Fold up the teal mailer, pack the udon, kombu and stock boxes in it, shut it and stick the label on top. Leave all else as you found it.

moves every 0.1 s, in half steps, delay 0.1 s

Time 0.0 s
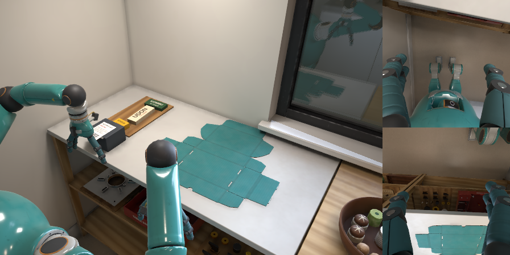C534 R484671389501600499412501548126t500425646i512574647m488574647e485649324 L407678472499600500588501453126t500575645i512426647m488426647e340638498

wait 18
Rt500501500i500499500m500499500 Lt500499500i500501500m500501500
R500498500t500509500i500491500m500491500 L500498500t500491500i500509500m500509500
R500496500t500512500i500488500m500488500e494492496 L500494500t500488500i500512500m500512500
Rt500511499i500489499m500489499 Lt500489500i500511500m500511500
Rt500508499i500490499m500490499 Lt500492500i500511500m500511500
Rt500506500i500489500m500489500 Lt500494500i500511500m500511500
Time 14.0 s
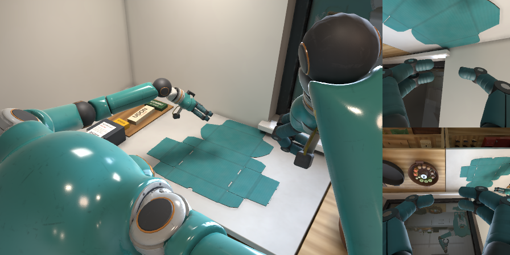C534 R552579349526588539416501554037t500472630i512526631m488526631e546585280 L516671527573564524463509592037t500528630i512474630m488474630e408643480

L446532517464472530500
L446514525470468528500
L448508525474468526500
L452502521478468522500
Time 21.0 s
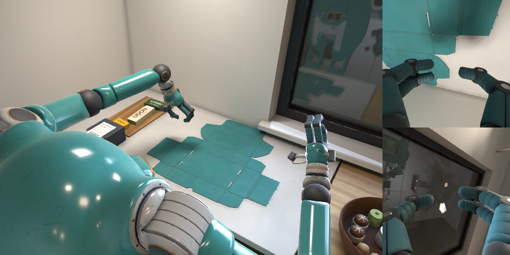C534 R597628451521450584440426471037t500472630i512526631m488526631e557665332 L493680533535593509422523558037t500528630i512474630m488474630e414633482

R485520562472520464500e495508546
R481518562470516464500e495506546
R477518564470514462500e495504548
R471520566470510462500
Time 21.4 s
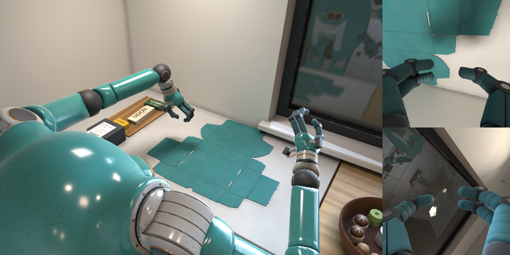C534 R594632465524463590419441497037t500472630i512526631m488526631e556666343 L493680534535593509422523558037t500528630i512474630m488474630e414633482

R465524570466504464500
R459530574464500464500e497492554
R449538581460492466500e495490562
R439548581454486471500e497482564
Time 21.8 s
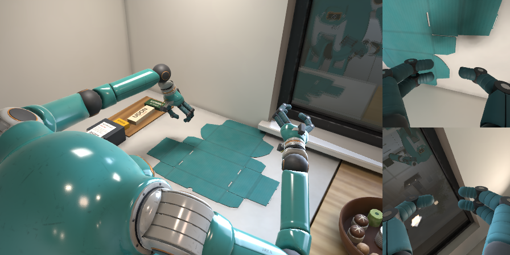C534 R588636478521477595408463512037t500472630i512526631m488526631e555666354 L493680533535593509422523558037t500528630i512474630m488474630e414633482

R437556575452482479500e501474562
R445560561454480491500e505468558
R451568547452482501500e507466552
R460564532452484507500e509462546
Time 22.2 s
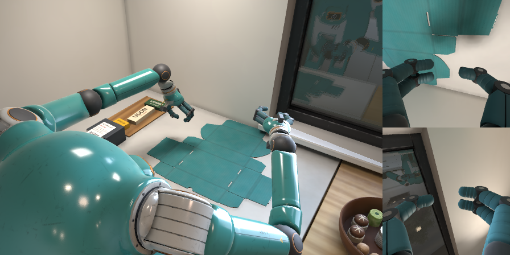C534 R573650497507511599401485508037t500472630i512526631m488526631e554661367 L493680534535593509422523558037t500528630i512474630m488474630e414633482

R468562520452488511500e508460542
R478560508454494513500e508460538
R486554498456498515500e508460534
R494546488456502515500e508460530
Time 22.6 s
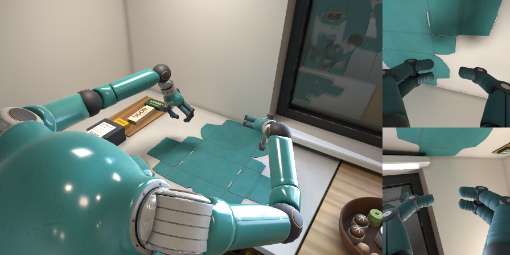C534 R565665502496545589402481505037t500472630i512526631m488526631e556653377 L493680534535593509422523558037t500528630i512474630m488474630e414633482

R500540482458506514500e506460528
R504534478460508512500e506462526
R508528476464510510500e504464524
R510524474466512510500e504468520
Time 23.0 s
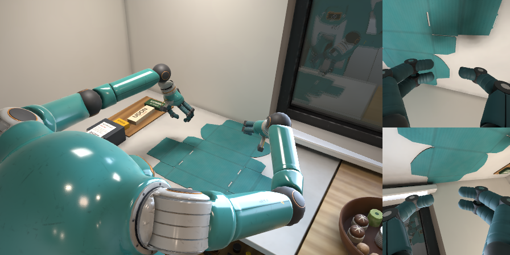C534 R565674499493566574404474514037t500472630i512526631m488526631e558645383 L493680534535593510422523558037t500528630i512474630m488474630e414633482

R512514472468512508500e504468518
R512512472470512508500e502470516
R512508474474512506500e500472514
R512504476478510504500e500476512
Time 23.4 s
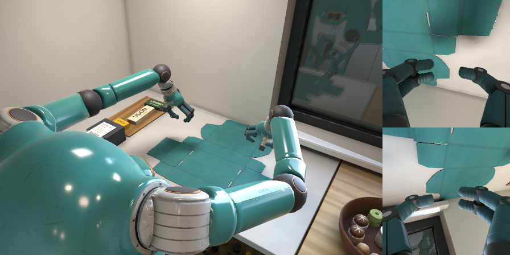C534 R567679491493584554409472531037t500472630i512526631m488526631e558638386 L493680533535593509422523558037t500528630i512474630m488474630e414633482

R510502478480508504500e500480510
R510502480484508504500e500484508
R508498484486508502500e500484506
R508498486488508500500
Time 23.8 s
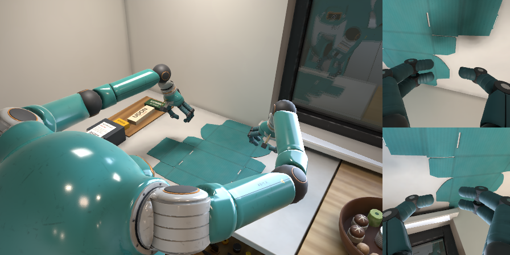C534 R569680486493590542412474541037t500472630i512526631m488526631e559634389 L493680533535593509422523558037t500528630i512474630m488474630e414633482

R504500488490506500500
R504498492
R502500496498502502500
hold
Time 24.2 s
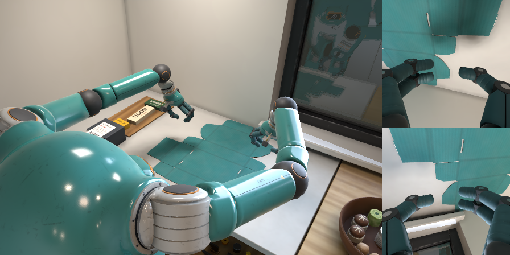C534 R571680484494593536414477546037t500472630i512526631m488526631e559632389 L493680533535593509422523558037t500528630i512474630m488474630e414633482

R500500500
hold
hold
R500512500 L500512500
R500528502 L500528500
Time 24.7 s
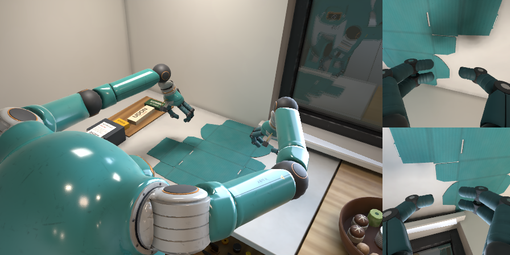C534 R571680483494593536415476547037t500472630i512526631m488526631e559632390 L493680534535593510422523558037t500528630i512474630m488474630e414633482

R500550502 L500550500
R502564504 L500562500
R502574504 L500574500
R500576502 L500576502
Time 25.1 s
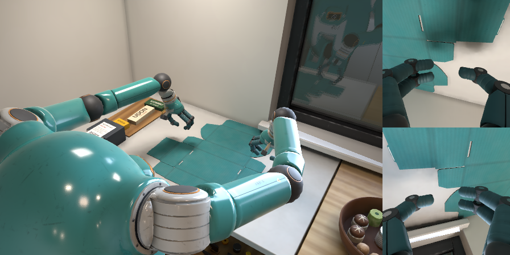C534 R571692484494593536415476547037t500472630i512526631m488526631e557636390 L493691534535593509422523558037t500528630i512474630m488474630e415637481

R502570502 L502570500
R502562502 L500560500
R500544502 L500542500
R500528502 L500528500
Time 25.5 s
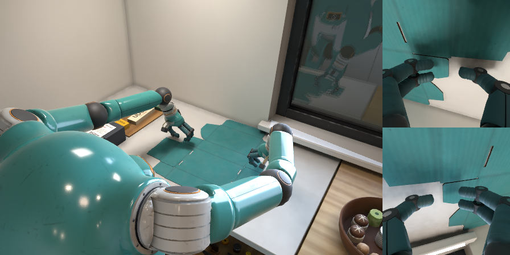C534 R571706484494593536415476547037t500472630i512526631m488526631e552641393 L493706534535593509422523558037t500528630i512474630m488474630e419642477

R500516502 L500516500
R500510500 L500510500
hold
R500504500
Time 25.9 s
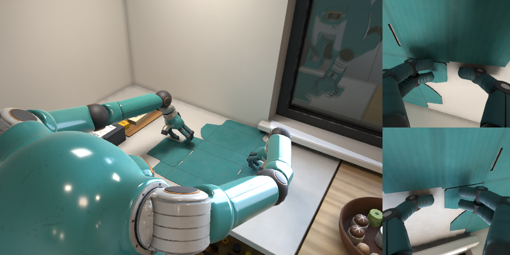C534 R571709484494593536415477547037t500473629i512526631m488526631e550642394 L493708534535593510422523558036t500527629i512474630m488474630e420643476

hold
hold
R498504498 L500506498t500502502
R498504496 L498506494
R492504486 L492504486
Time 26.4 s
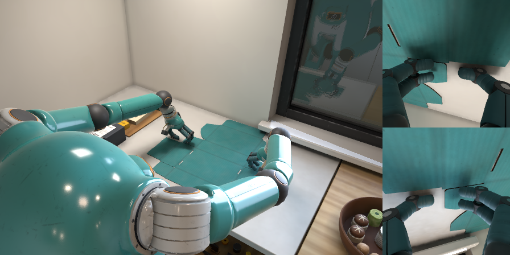C534 R571709484494593536414477547036t500473629i512526631m488526631e550642394 L493708534534593510421522558036t500527629i512474630m488474630e420643476

R486504474t500499501 L484504476t500502502
R480506464 L478504468
R476506460e529516448 L474504462t500502502
R473506456 L472504458t500502502
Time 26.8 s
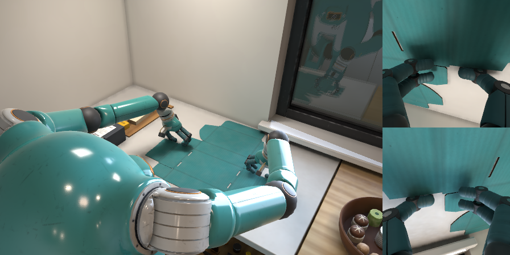C534 R568709479495593536414477546036t500473629i512526631m488526631e554646387 L490708529534593510422523558036t500527629i512474630m488474630e413647477

R471506454498500502500 L471504456
R471506454 L471504456t500502502
R473506456t500498502 L472504458
R476506458 L474506460e454510497
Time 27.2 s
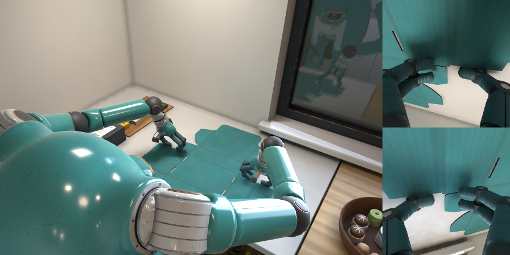C534 R562709470495593536414477546036t500473629i512526631m488526631e559648376 L484708520535593510422523558037t500527630i512474630m488474630e401651477

R478506462 L478506464
R484506474498500502500 L484506474
R490508486494500504500t500497502 L494506484494500504500
R496508504486500506500 L504506498488498510500
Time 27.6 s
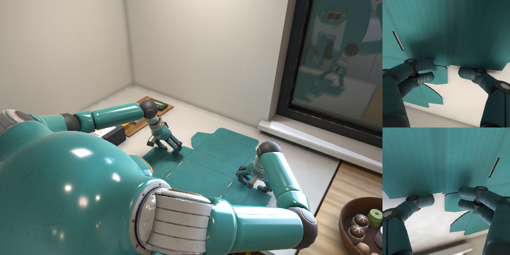C534 R558709464494593535414477546036t500473629i512526631m488526631e562650369 L480708514534593510422523558037t500527630i512474630m488474630e393652476

R498508516478502508500 L516506506482498516500
R500508528472502510500 L524506512478500520500
R502506532470500510500 L528506514478500522500
R500504526476500508500 L522506512482500518500t500501501
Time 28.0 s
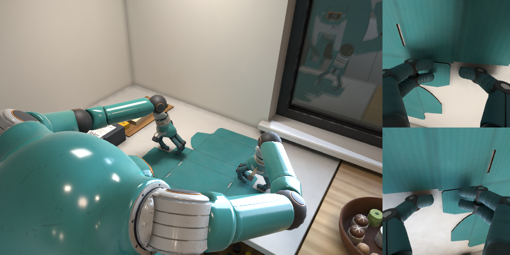C534 R558709467490597522416480550037t500472629i512526631m488526631e558647380 L483708515524597500419520555037t500528630i512474630m488474630e404649477

R500504516486500506500 L514504506488500512500
R500504506492500504500t500499501 L506502502494500506500
Lt500501501
hold
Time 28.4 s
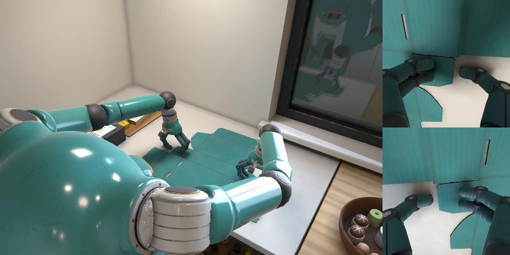C534 R558710470486599509417483553038t500471630i512526631m488526631e552642392 L486708516515599491417517553037t500528630i512474630m488474630e418643477

hold
R494504504t500500501 L506504496
R488504508 L512504492t500501500
R484504510 L516504490t500500499
R484502508 L514502490t500499500
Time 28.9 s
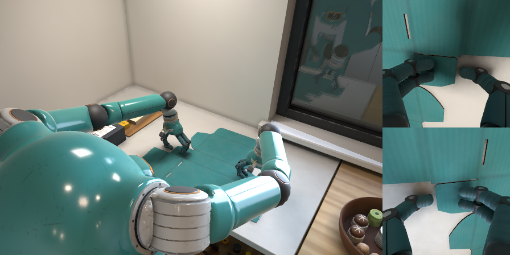C534 R557710471486599509417483553038t500471630i512526631m488526631e551642393 L487708516515599491417517553038t500529630i512474630m488474630e419643477

R490498504t500501500 L508496494t500499500
R492490504 L506488496
R494480504 L506478496t500496499
R492468504t500504499 L508468496
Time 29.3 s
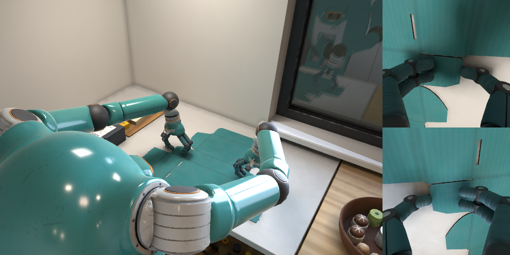C534 R556709472486599509417483553040t500469631i512526631m488526631e550642394 L488708515514599491417517553040t500531631i512474630m488474630e420643476

R486464506t500505498 L512464492t500495498
R480462510t500506498 L518460490t500494498
R474462516500500500500 L526460484500500500500
R468464520500500498500t500507498 L532464480502500502500t500494498
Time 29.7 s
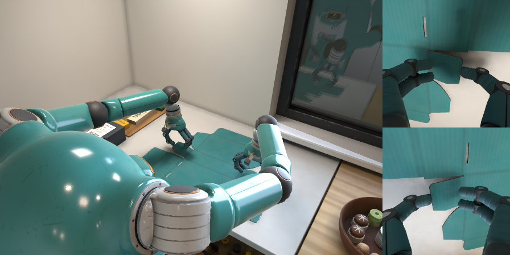C534 R554701473486599509417483553040t500469631i512526631m488526631e552639394 L490700514514599491417517553039t500530630i512474630m488474630e419641478

R462472522t500507498 L536472476t500494499
R458480524 L540480474
R458490524 L540490474496500498500
R462500524500500504500i500498500m500498500 L538498476496500496500t500498502i500503500m500503500
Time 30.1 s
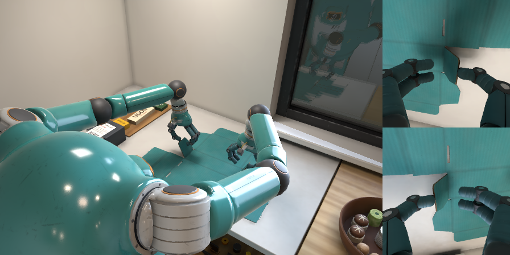C534 R548694477487599509417484553034t500475627i512526631m488526631e550636397 L496693510513599492417515553034t500525627i512474630m488474630e424637477

R464510522504500510500t500498502i500497499m500497499 L534510478494500492500t500501502
R468520518508500516500t500500502i500495498m500495498 L532520480490500486500t500499501i500505498m500505498
R474532516510500518500t500504501i500492497m500492497 L526532482488500484500t500496500i500508497m500508497
R476536516510500516500t500506499i500492497m500492497 L524538486490500484500t500494500i500509497m500509497
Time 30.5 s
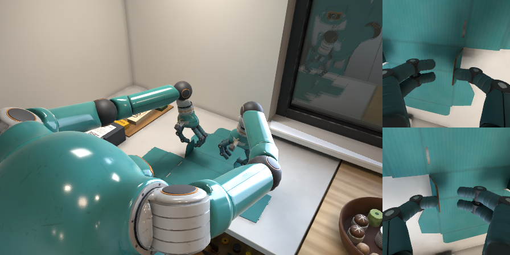C534 R540694482481598512418478553028t500478626i512524630m488524630e546637400 L504693505519597488418523552027t500521626i512477630m488477630e428638475

R482528512510500514500t500504499i500496499m500496499 L520528490492500484500t500497499i500504499m500504499
R486532506508500512500t500502501i500498501m500498501 L510532492492500488500t500498501i500502501m500502501
R492534504506500510500t500498502i500500502m500500502 L506534494494500492500t500501502i500500502m500500502
R496530504504500506500t500499502 L506530496496500494500
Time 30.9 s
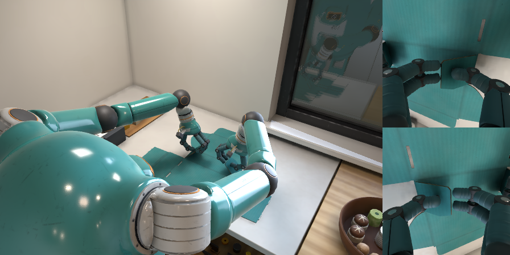C534 R536702484471594518421466551017t500483626i512517628m488517628e544642400 L508700502529594481421535550016t500516626i512483628m488483628e428643473

R498526502t500500502i500497500m500497500 L502528498t500501502i500503500m500503500
R500522500t500500502i500495499m500495499 L500524498t500500502i500504499m500504499
R502516498 Lt500500502i500505498m500505498
R504508498500500500500t500501501i500495498m500495498
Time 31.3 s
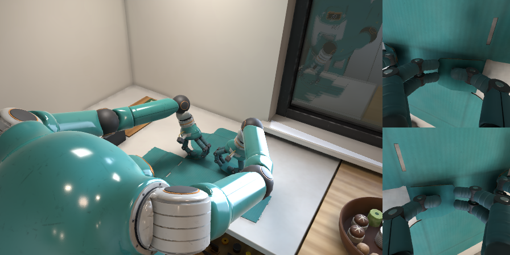C534 R534706485468593520422462550018t500484627i512519631m488519631e542644400 L510705501532593480422538550017t500515626i512482631m488482631e429645471

R504504498i500494497m500494497 Lt500499501i500505498m500505498
R504502498t500501501 L494502502i500506498
R506488492498500498500t500499501i500496497m500496497 L490490504502500504500t500501501i500504498m500504498
R510470484496500494500t500495503i500500499m500500499 L482472504504500508500t500504502i500501499m500501499
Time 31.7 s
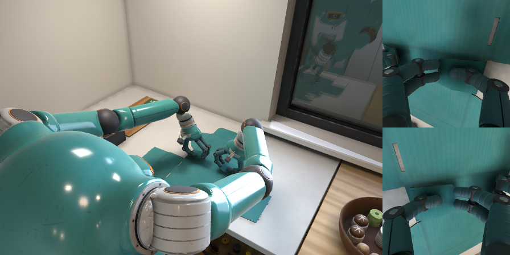C534 R534706485468593520422462550016t500485627i512518631m488518631e542644400 L510705501532593480422538550015t500514627i512482631m488482631e429645471

R508450470492500486500t500488503i500508500m500508500e538480478 L470448496508498512500t500506502i500499499m500499499
R500438460490500480500t500493502i500504500m500504500 L458434484510494516500t500507502i500496500m500496500e452484529
R480446464490502472500t500496500i500504500m500504500 L452442469510484518500t500510501i500491500m500491500e446490525
R464470472494502468500i500501500m500501500 L448462459508472518500
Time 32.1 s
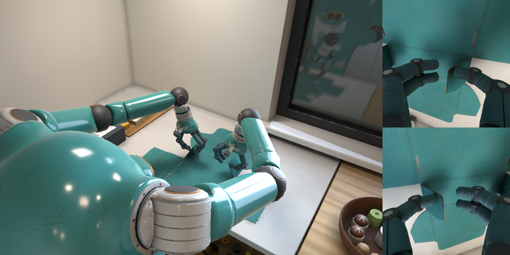C534 R535695479480597515418475552030t500476630i512523631m488523631e549641396 L503693499523596487417527549024t500521629i512480630m488480630e422643475

R452502487498502466500t500499500 L445490453504458514500m500495500
R454522499500502466500 L447502453502448510500
R462544502502502474500 L451510451502444508500
R474558502502502484500 L457510448502442504500
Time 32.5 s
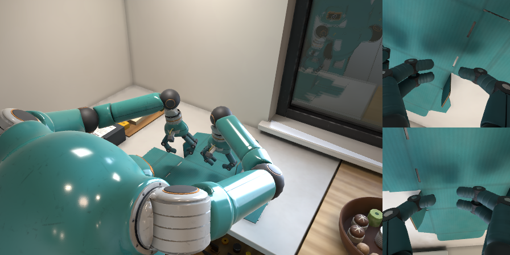C534 R526696477504599514415496553031t500475630i512523631m488523631e548640397 L491691489517599497404517520037t500528629i512474630m488474630e410647477

R488564500 L465514442502442500500
R498558500500500498500 L473514440502442496500
R500544500 L481516438502442494500
R500530500 L483516436504442492500
